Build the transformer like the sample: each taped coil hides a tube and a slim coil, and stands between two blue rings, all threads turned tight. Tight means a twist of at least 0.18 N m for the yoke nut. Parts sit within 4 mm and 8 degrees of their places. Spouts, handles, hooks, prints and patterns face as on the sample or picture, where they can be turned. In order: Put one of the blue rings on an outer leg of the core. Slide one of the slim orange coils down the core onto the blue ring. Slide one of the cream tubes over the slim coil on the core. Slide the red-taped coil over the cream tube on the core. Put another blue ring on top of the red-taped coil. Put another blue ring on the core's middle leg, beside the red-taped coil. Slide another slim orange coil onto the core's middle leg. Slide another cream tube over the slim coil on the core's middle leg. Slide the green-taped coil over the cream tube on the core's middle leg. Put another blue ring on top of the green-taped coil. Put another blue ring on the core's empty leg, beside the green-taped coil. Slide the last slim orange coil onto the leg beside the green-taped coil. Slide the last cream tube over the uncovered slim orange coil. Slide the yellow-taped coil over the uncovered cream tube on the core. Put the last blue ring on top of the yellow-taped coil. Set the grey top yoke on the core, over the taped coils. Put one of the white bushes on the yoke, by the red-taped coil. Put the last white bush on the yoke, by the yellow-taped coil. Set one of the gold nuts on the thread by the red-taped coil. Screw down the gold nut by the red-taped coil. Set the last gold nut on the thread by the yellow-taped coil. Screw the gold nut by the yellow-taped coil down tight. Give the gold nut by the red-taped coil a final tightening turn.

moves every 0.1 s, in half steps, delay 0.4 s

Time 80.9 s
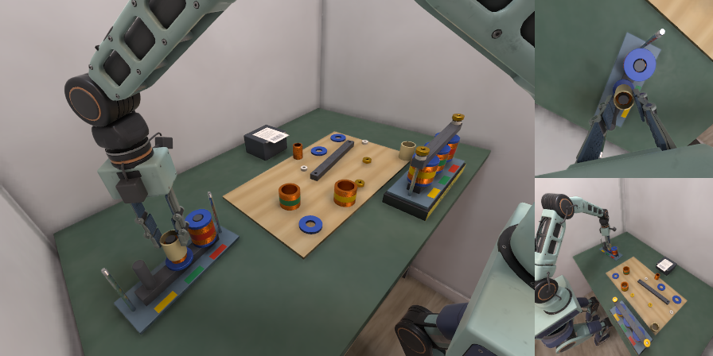C535 R440592337500600500600500504041e515484315

hold
R500500500500500500510
hold
hold
hold
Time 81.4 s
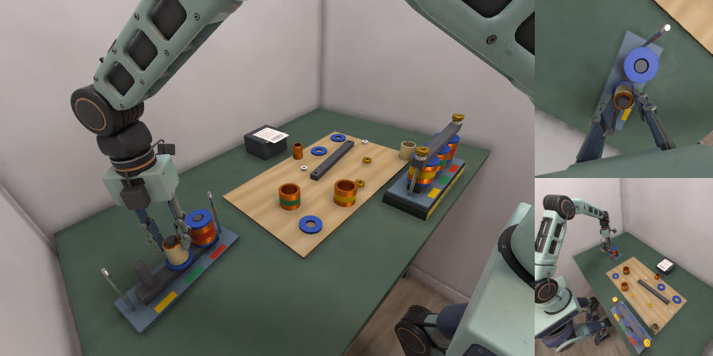C535 R440595337500600500600500504041e515485315

R500494500
R500484500
R500466500
R500444500
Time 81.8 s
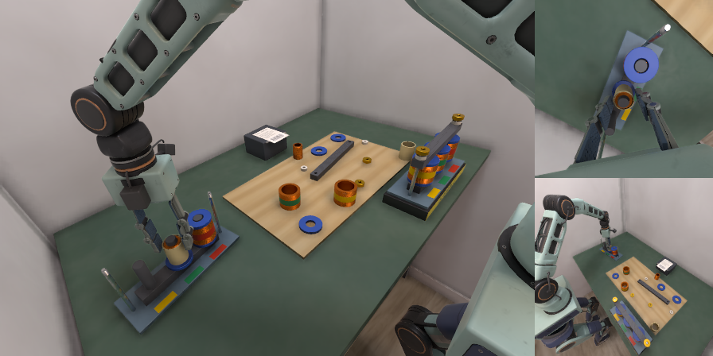C535 R440595337500600500600500504051e515485315

R509426507
R525414519
R547422535500498500521
R569450550e559452521
